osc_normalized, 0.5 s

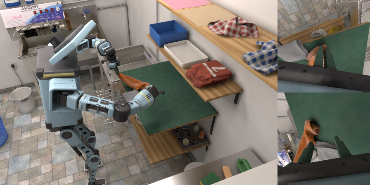R 575 -89 971, 11 73 -68, 5 -68 -73, 56. L 398 193 1032, 18 -1 -98, 50 86 8, 5. Base. Camera 157 -1357 2092, 20 75 -64, 95 -30 -5

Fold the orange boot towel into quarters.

[0.008, 0.335, -0.038, 0.173, -0.229, 0.110, -0.03, 0.000, 0.000, 0.000, 0.000, 0.000, 0.000, 0.88, 0.000, 0.000, 0.000]
